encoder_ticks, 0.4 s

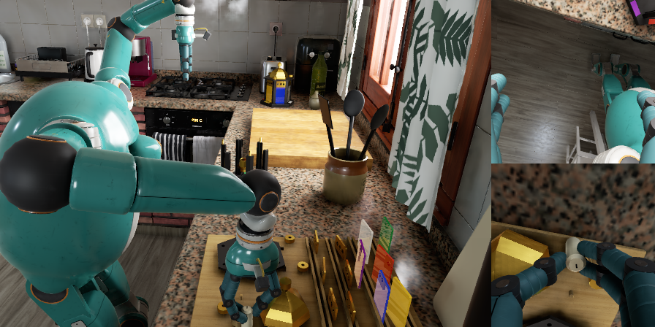R joints 108 106 -106 110 -77 76 15, 372 -463 60, -3 0 -100, -99 -11 3, 9, tips 0 -13 145, 12 12 146, -12 12 146. L joints 41 122 11 113 -43 110 -50, 261 354 327, 0 0 -100, 0 -100 0, 126, tips 0 75 145, 12 -74 147, -12 -74 147. Torso joints 466. Base. Camera 284 -1007 580, 12 91 -40, 99 -12 3
3279,3254,843,3299,1172,2908,2220,9,0,-13,145,12,12,146,-12,12,146,2515,3433,2176,3337,1555,3298,1477,126,0,75,145,12,-74,147,-12,-74,147,466,0,0,2048

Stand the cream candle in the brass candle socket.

3337,3228,865,3338,1194,2965,2299,0,0,6,136,12,-3,139,-12,-4,139,2511,3433,2176,3337,1554,3296,1475,126,0,75,145,12,-74,147,-12,-74,147,466,0,0,2048
